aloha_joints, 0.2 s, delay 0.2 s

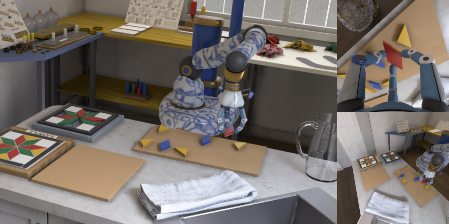R joints -85 55 -84 96 55 82 -30, 443 274 84, 0 1 -100, 91 42 0, 38, tips 0 -26 147, 25 15 147, -22 13 147. Torso joints 523. Base. Camera 2135 602 789, -88 -29 -36, -34 94 7
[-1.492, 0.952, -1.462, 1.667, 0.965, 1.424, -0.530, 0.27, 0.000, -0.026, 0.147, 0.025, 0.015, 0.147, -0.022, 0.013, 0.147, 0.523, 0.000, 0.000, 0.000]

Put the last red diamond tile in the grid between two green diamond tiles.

[-1.362, 0.878, -1.475, 1.783, 0.903, 1.365, -0.833, 0.16, 0.000, -0.021, 0.145, 0.018, 0.011, 0.144, -0.015, 0.010, 0.145, 0.523, 0.000, 0.000, 0.000]
